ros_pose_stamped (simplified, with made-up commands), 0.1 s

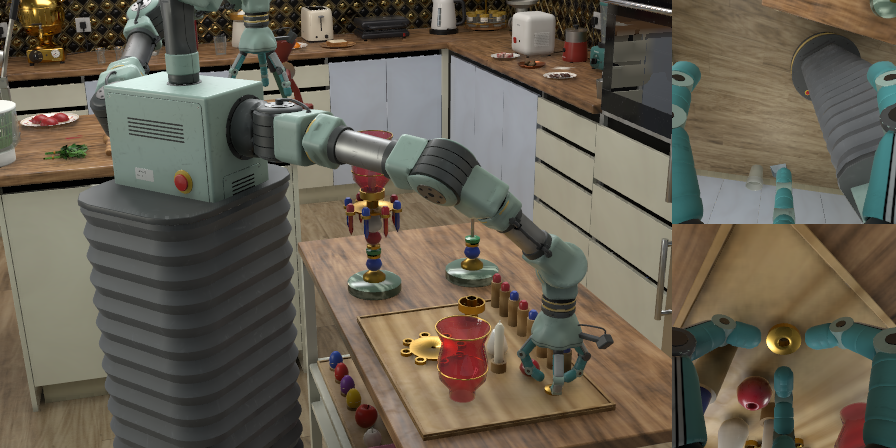R 143 -742 25, 0 0 -100, -83 56 0, 41, tips 0 -29 133, 24 14 133, -24 14 133. L 432 135 449, 0 0 -100, 0 -100 0, 142, tips 0 82 147, 71 -41 147, -71 -41 147. Base. Camera -1266 -1237 883, 77 53 -34, 55 -83 -4
right_pose: {position: {x: 0.1429, y: -0.7425, z: 0.0245}, orientation: {x: -0.468, y: 0.884, z: 0.002, w: 0.001}}
right_gripper: {position: 0.0407}
right_thumb: {thumb_x: 0.0000, thumb_y: -0.0294, thumb_z: 0.1328}
right_index: {index_x: 0.0239, index_y: 0.0141, index_z: 0.1331}
right_middle: {middle_x: -0.0242, middle_y: 0.0138, middle_z: 0.1328}
left_pose: {position: {x: 0.4320, y: 0.1352, z: 0.4487}, orientation: {x: -1.000, y: -0.001, z: 0.001, w: 0.001}}
left_gripper: {position: 0.1421}
left_thumb: {thumb_x: 0.0000, thumb_y: 0.0820, thumb_z: 0.1466}
left_index: {index_x: 0.0711, index_y: -0.0410, index_z: 0.1465}
left_middle: {middle_x: -0.0711, middle_y: -0.0410, middle_z: 0.1465}
base: {forward: 0.0000, left: 0.0000, turn_left: 0.000}

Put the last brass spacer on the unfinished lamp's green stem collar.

right_pose: {position: {x: 0.1435, y: -0.7425, z: 0.0168}, orientation: {x: -0.468, y: 0.884, z: 0.001, w: 0.001}}
right_gripper: {position: 0.0353}
right_thumb: {thumb_x: 0.0000, thumb_y: -0.0260, thumb_z: 0.1323}
right_index: {index_x: 0.0214, index_y: 0.0124, index_z: 0.1322}
right_middle: {middle_x: -0.0214, middle_y: 0.0126, middle_z: 0.1323}
left_pose: {position: {x: 0.4319, y: 0.1352, z: 0.4485}, orientation: {x: -1.000, y: -0.001, z: 0.001, w: 0.000}}
base: {forward: -0.0002, left: 0.0000, turn_left: 0.000}
